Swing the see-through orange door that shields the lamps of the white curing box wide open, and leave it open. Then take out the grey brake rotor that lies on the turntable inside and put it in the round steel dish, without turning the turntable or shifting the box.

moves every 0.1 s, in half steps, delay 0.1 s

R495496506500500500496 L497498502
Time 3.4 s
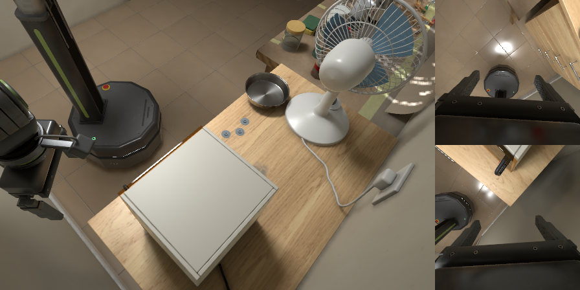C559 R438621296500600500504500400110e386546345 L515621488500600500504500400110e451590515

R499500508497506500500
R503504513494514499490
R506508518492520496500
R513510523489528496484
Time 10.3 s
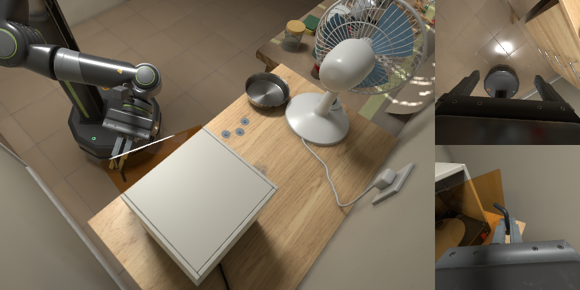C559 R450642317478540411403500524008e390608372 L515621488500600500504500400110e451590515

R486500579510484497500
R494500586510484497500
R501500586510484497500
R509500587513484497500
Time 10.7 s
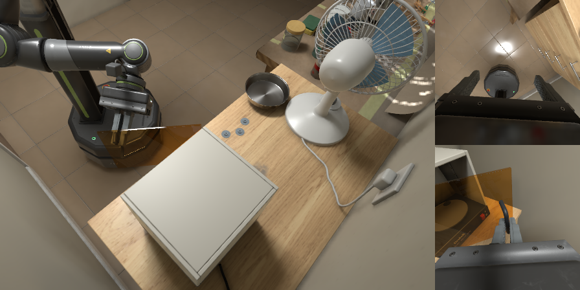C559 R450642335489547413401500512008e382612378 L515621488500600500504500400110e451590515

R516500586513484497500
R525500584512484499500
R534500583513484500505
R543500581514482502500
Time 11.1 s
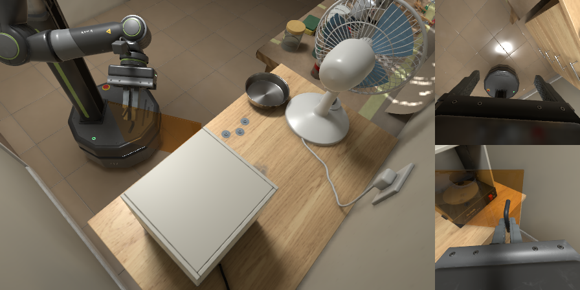C559 R455642353500555417400500501008e383620389 L515621488500600500504500400110e451590515

R553502581514480502500
R566502578516480501500
R574500572515482503500
R574498556512482503500
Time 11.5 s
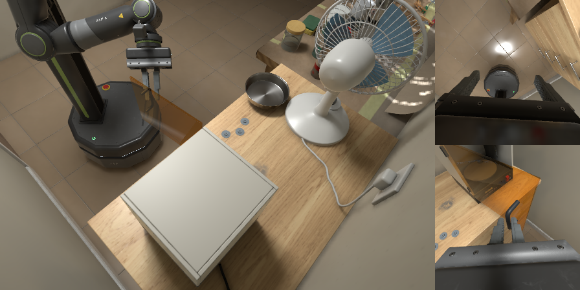C559 R469643370510564424401500486013e393626402 L515621488500600500504500400110e451590515

R569500543511484501500
R549500528510488500500
R529496518506492501500
R510496510
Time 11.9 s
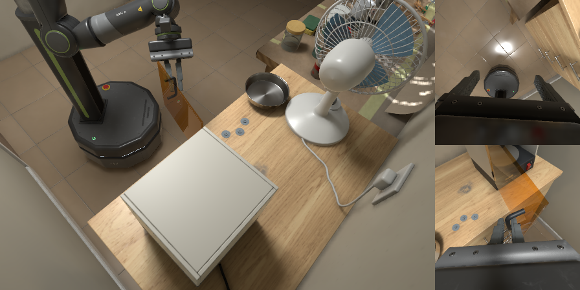C559 R481643376516569430403500477013e402626406 L515621488500600500504500400110e451590515

R501498504
hold
hold
R492490526502494499504
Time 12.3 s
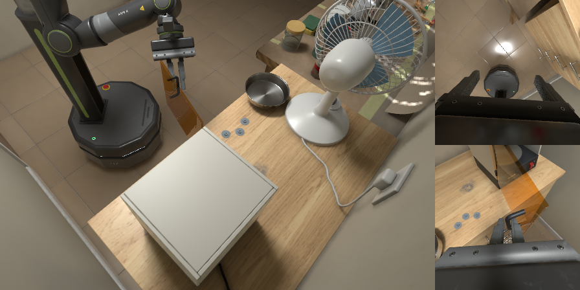C559 R482643377517569430403500477013e403626406 L515621488500600500504500400110e451590515

R485482549502488499500
R471476563500480500500
R454476561500474500506
R433484522501474502500
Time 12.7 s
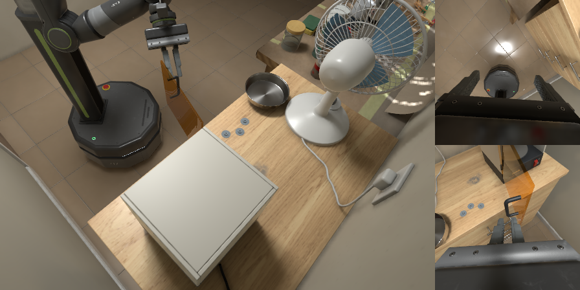C559 R476639389527570434407500463019e394630417 L515621488500600500504500400110e451590515

R418494473501478502500
R414500445500480500500
R424500438502480499506
R461500427502482499500
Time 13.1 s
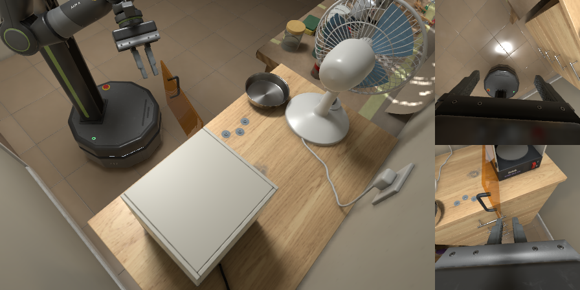C559 R458638379537570440415500448025e370622397 L515621487500600500504500400110e451590515

R501498413500486500505
R527500408498488501500
R537500408500490500505
R536498406500490500500
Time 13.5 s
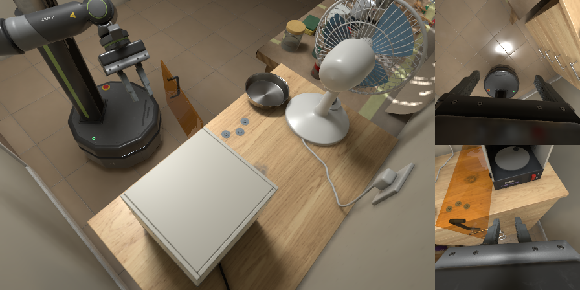C559 R462639359543570443420500440035e369601369 L515621488500600500504500400110e451590515

R533498406499490498504
R534498407499490498500
R534498407499490498505
R537498408499490498500
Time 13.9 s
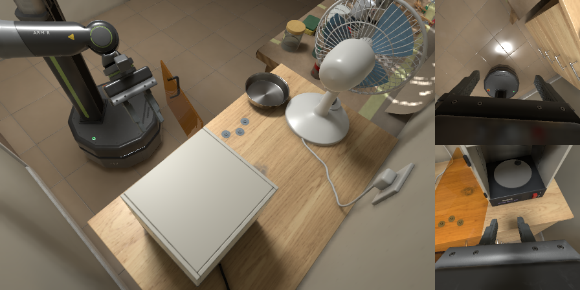C559 R471639337547570447425501434044e373585356 L515621488500600500504500400110e451590515

R537498408500490500504
R533498416500490500500
R528498425497490500500
R521498446
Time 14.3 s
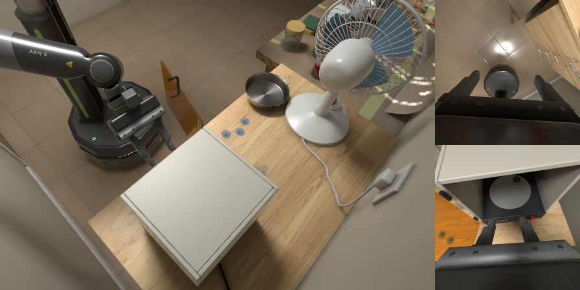C559 R479640318551570450430500429048e380580353 L515621488500600500504500400110e451590515

R511498466499496498500
R503498485
R499498498500498500503
R498498504
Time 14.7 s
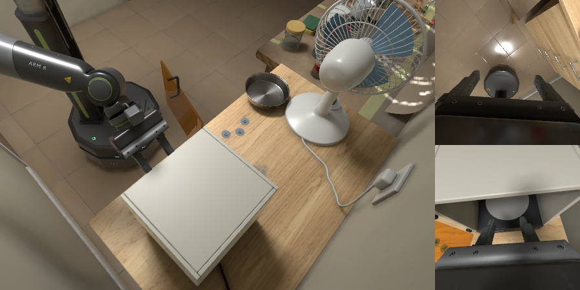C559 R481640313553570451432501427048e382580353 L515621488500600500504500400110e451590515

hold
hold
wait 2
R497496502 L497500502
Re504506499 L497506502e503502500
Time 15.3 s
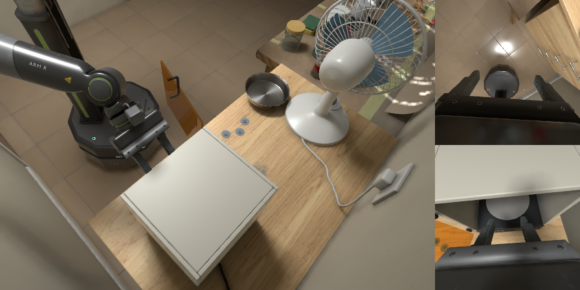C559 R481640313553570451432500427051e382580353 L515621488500600500504500400110e451590515

Re504506495 L497514502e504512499
R497494502e504506492 L497520502e504518499
Re503506490 L497526502e504522499
Re504506489 L497532502e503528500
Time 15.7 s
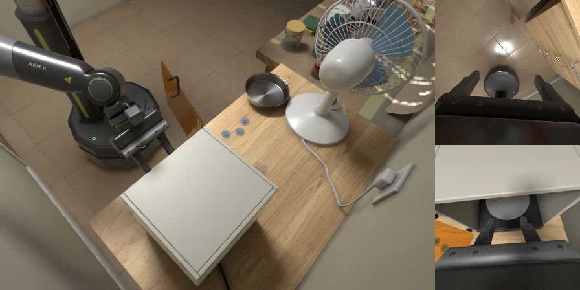C559 R481639313553570451432500427051e382580351 L515625488500600500504500400110e451595515

Re504506489 L497534502e504532499
Re506504488 L497534502e504532499
R497496502e504502489 L497536502e504534499
Re505502491 L497534502e504532499
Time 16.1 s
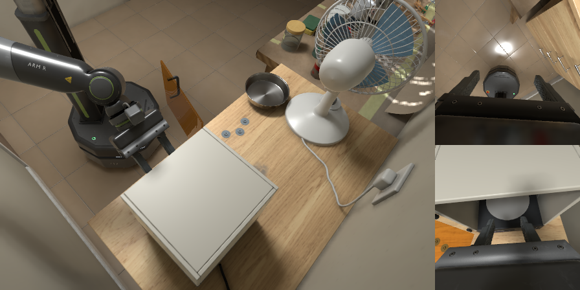C559 R481639313553570451432500427051e382579348 L515633488500600500504500400110e451603515

Re507502492 L497530502e506526501
R497498502e506504495 L497524502e504522499
Re505506496 L497518502e504516499
L497510502e504508499
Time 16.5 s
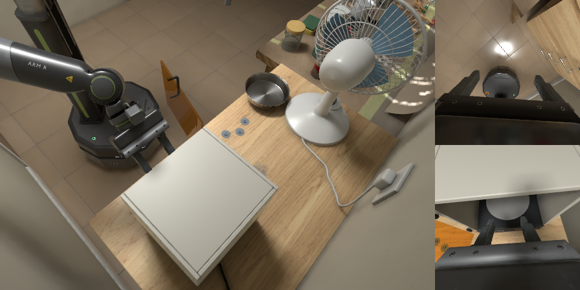C559 R481640313553570451432500427051e382577346 L515640488500600500504500400110e451610515

hold
hold
R497498500499502498497
R506510485494504495500
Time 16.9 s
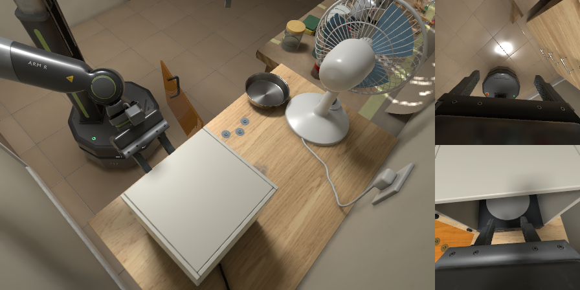C559 R481640313553570451432500427051e382577346 L515641488500600500504500400110e451610515

R518522468487508490500
R529534452482512484496
R536542442478514479500
R541538435480512480500
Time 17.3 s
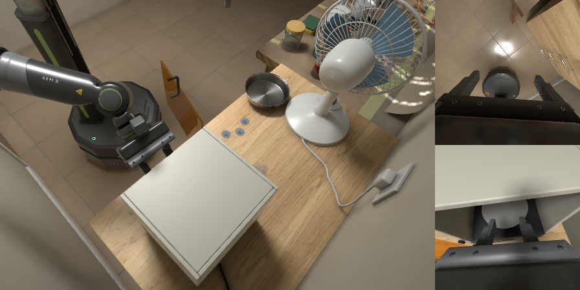C559 R486646304555559441427500432046e387598352 L515641488500600500504500400110e451610515

R544528436483506485500
R535516447487502490500
R523506464492502493500
R509500483
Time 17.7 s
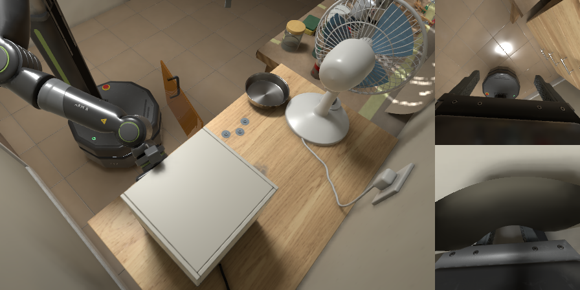C559 R495652291557547433424500435046e399609358 L515641488500600500504500400110e451610515

R499496496
hold
R496496501
R500498500499500498497
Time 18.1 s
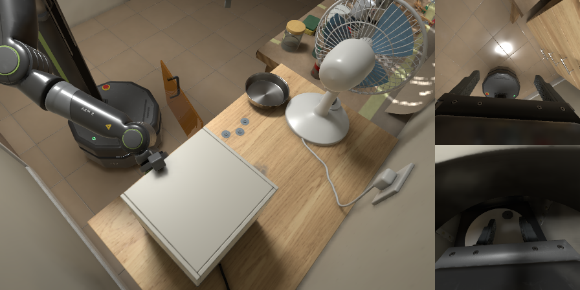C559 R496652289557546432424500436046e400609358 L515641488500600500504500400110e451610515

R513504485
R527510469
R531512465
R526512472
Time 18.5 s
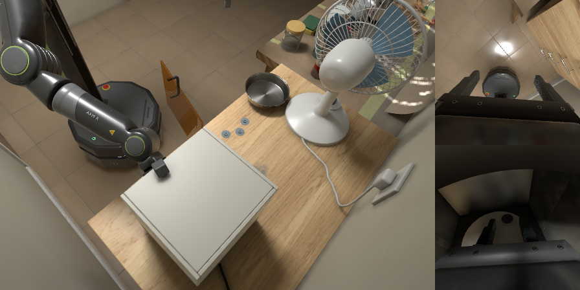C559 R500654284558545432424500435043e411610362 L515641488500600500504500400110e451610515

R514510482498498501497
R507508492
R499502498
R495498504500502500500
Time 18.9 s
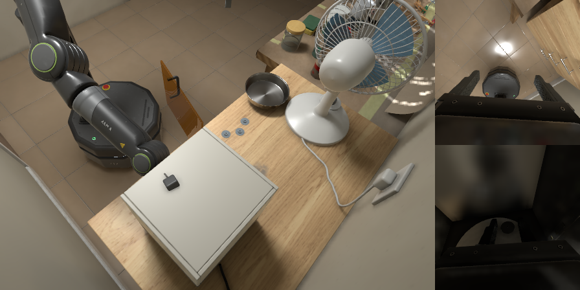C559 R504657280558545433424500435040e420609364 L515641488500600500504500400110e451610515

hold
R496494505500500500497
hold
R496494505500500500497
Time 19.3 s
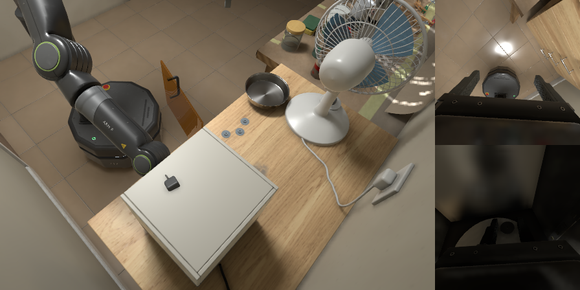C559 R504657280558546432424499435037e420609364 L515641488500600500504500400110e451610515

hold
R495496506499500498497
hold
R495496506500500500497
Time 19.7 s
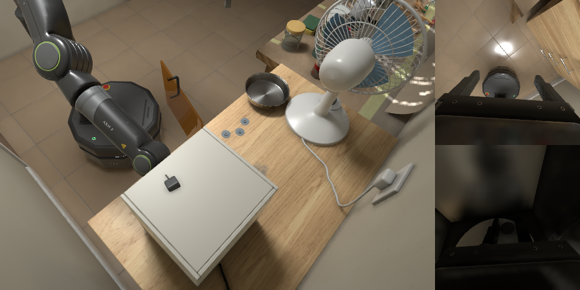C559 R504657280558545432424500435031e420609364 L515641488500600500504500400110e451610515

hold
R496494505500500500497
hold
hold
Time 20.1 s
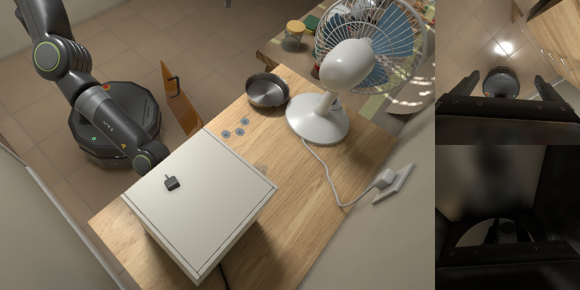C559 R504657280558546432424499435028e420609364 L515641488500600500504500400110e451610515

R493490508
R489484511
R479480522
R472480532
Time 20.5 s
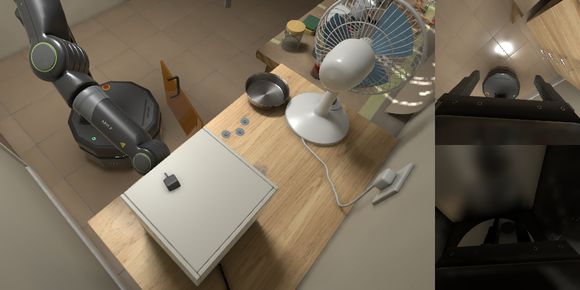C559 R503656281558546432424500435028e414609362 L515641488500600500504500400110e451610515

R477486526
hold
hold
hold
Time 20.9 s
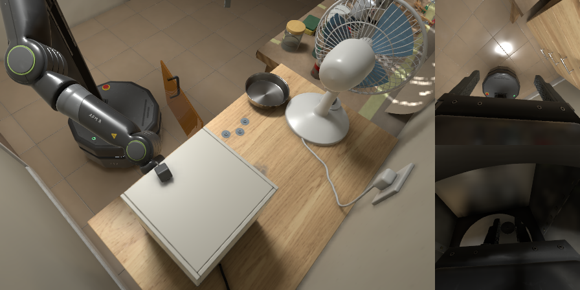C559 R499654284558546432424500435028e408610361 L515641488500600500504500400110e451610515

hold
hold
R494494505
hold
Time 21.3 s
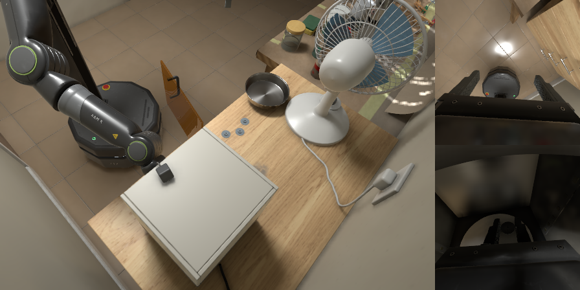C559 R500654284558546432424500435028e407610360 L515641488500600500504500400110e451610515

hold
hold
R480496523
R462494545
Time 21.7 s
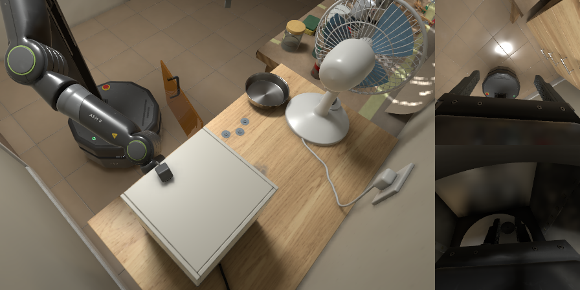C559 R498654286558546432424499435028e404610360 L515641488500600500504500400110e451610515

R442490563
R434488574502500499500
R430486580503500500500
R431486581502500503500
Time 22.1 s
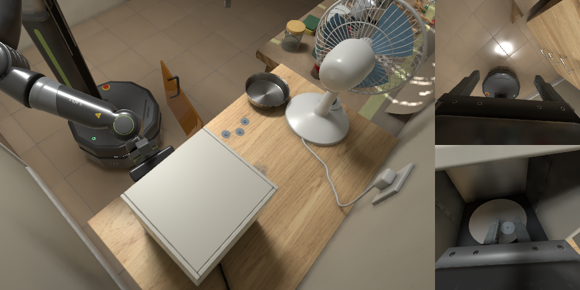C559 R485652301558546433424500435028e385605356 L515641488500600500504500400110e451610515

R435488586502500503500
R442488591504498502500
R450490595504496502500
R456492600501496502500
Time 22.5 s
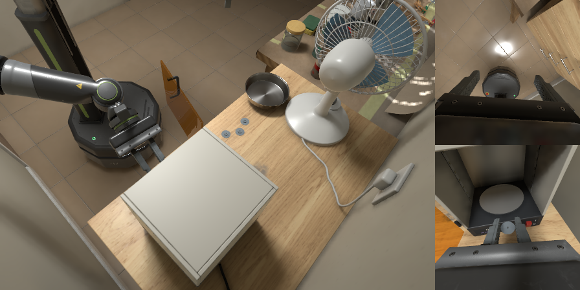C559 R473650321558549435425500434028e372598353 L515641488500600500504500400110e451610515

R460492602501496502500
R463494602501494502500
R463494602501494502500
R463494602501496502500
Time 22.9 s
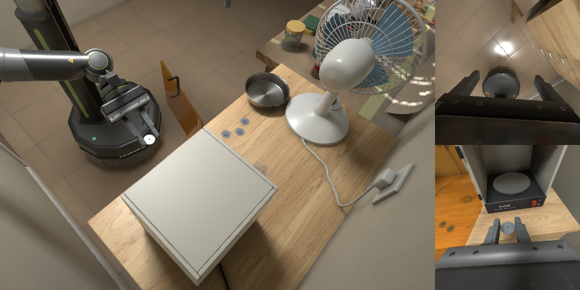C559 R465649344560550437428500431028e363603358 L515641488500600500504500400110e451610515

R463494602501494502500
R466494603502494503500
R470494605502494503500
R480494604502492503500
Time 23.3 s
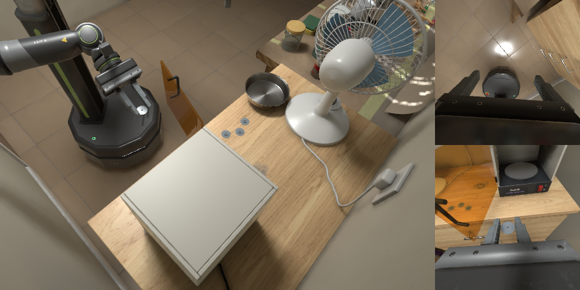C559 R458647366561552441431500428028e355620373 L515641488500600500504500400110e451610515

R501492603504488505500
R527490600505486506500
R553490591506482508500
R573490577507480509500
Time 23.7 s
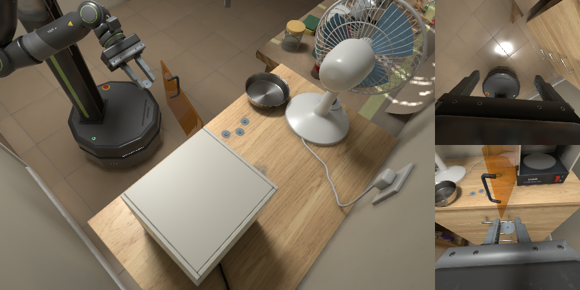C559 R463646388564557449439499421028e362641398 L515641488500600500504500400110e451610515

R584492566507480509500
R588492558507480509500
R592494550506480508500
R595500540505482506500
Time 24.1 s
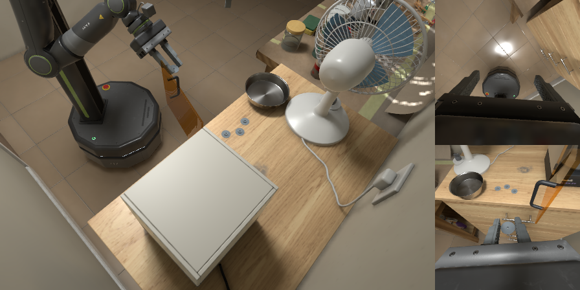C559 R483644400567564463451500413028e386648406 L515641488500600500504500400110e451610515

R598506528504484505500
R602510517502484503500
R602512507500484500500
R601514503499486498500
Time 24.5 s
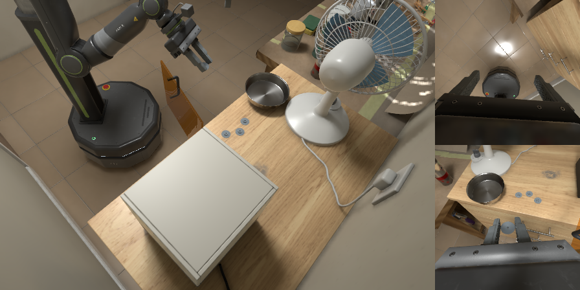C559 R506647404569567472462500407028e406646406 L515641488500600500504500400110e451610515

R601516500500486500500
R601516500500486500500
R601516500500486497500
R600516501502486499500
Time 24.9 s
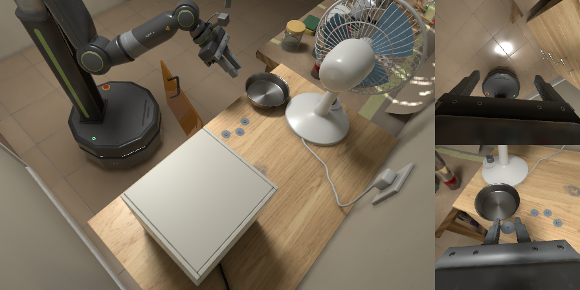C559 R530651404571567479473500404028e422640406 L515641488500600500504500400110e451610515

R594516500500486500500
R586514499499488498500
R567510498499492498500
R544506498502494499500
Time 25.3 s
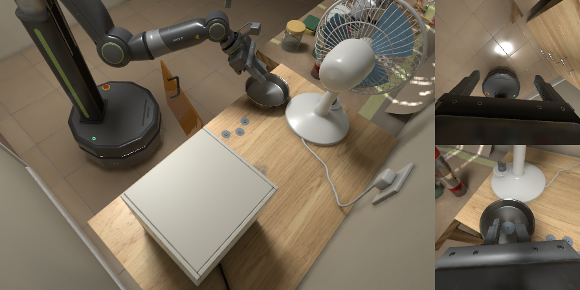C559 R549655404573567486481500402028e437633408 L515641488500600500504500400110e451610515

R520502500
hold
hold
hold
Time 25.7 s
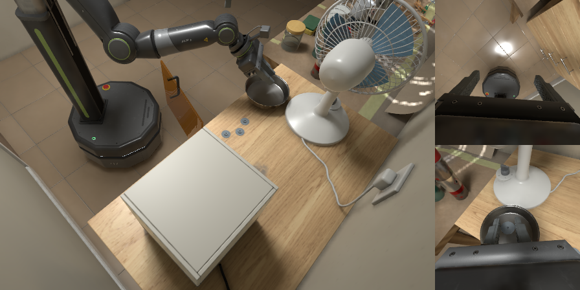C559 R552655404573567487483501402028e439631408 L515641488500600500504500400110e451610515

hold
hold
R498500501
R500500500
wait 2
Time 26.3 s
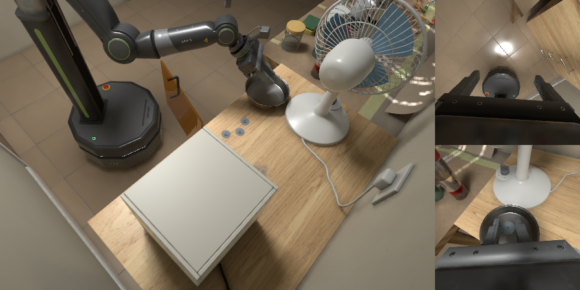C559 R552656404573567487483501402028e439631408 L515641488500600500504500400110e451610515

hold
R500518500
R504538499
R507546502
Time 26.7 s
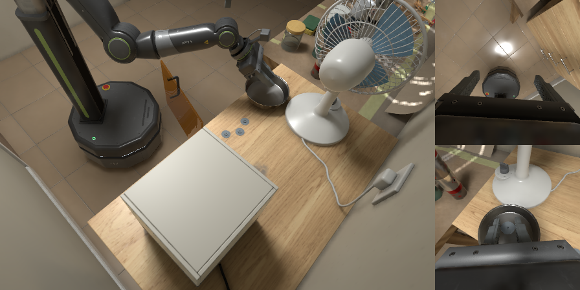C559 R553660403573567487483500402028e440631409 L515641488500600500504500400110e451610515

R507546502
R502536503
R500524503497500500500
R498518501
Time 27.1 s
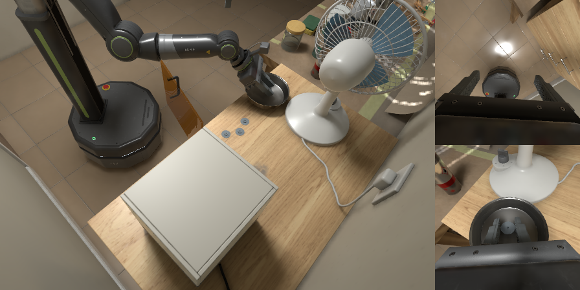C559 R555669403573567487483500402028e440631411 L515641488500600500504500400110e451610515

R498514501500500500500
R497506502
hold
hold
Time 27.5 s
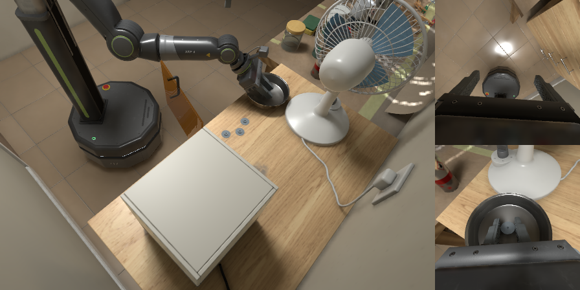C559 R555671403573567487483500402028e440632411 L515641488500600500504500400110e451610515

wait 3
R497496502
hold
R498496501
hold
hold
R497496502500500500512
hold
hold
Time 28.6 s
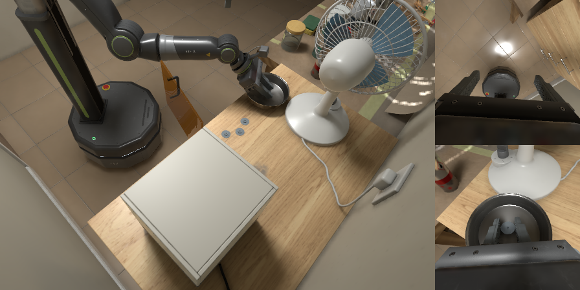C559 R555671403573567487483500402028e440631411 L515641488500600500504500400110e451610515

hold
hold
hold
R497494502
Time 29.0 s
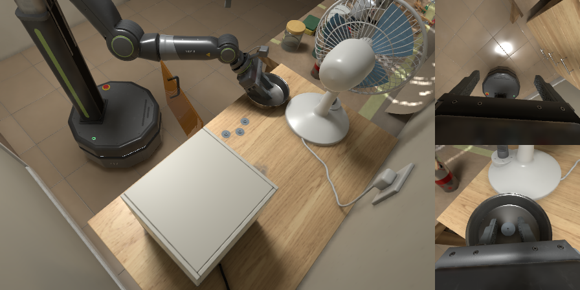C559 R555671403573567487483500402040e440631411 L515641488500600500504500400110e451610515

R494478502
R490456503500500500506
R481430505
R471414505500500500517
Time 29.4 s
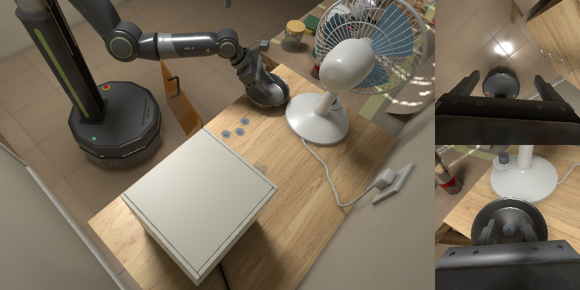C559 R553662404573567487483500402046e439632409 L515641488500600500504500400110e451610515

R458414508
R452422510500500500510
R458440508
R472460507
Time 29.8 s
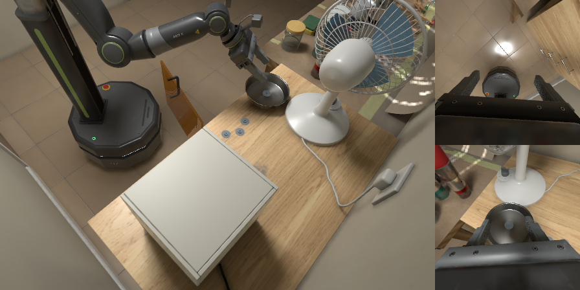C559 R544646405573567487483500402070e434633405 L515641488500600500504500400110e451610515

R485480504
hold
hold
hold
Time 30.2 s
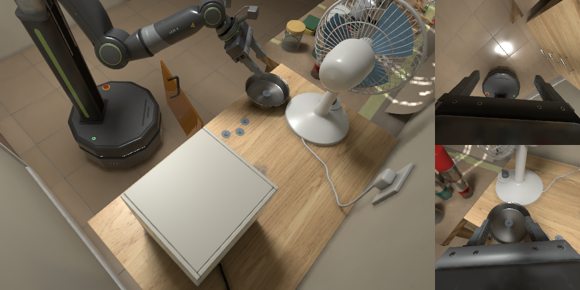C559 R542644405573567487483500402070e434633404 L515641488500600500504500400110e451610515

hold
hold
hold
hold
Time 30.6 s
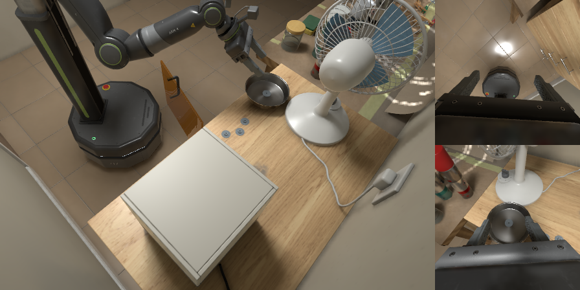C559 R542643405573567487483500402070e434633404 L515641488500600500504500400110e451610515

hold
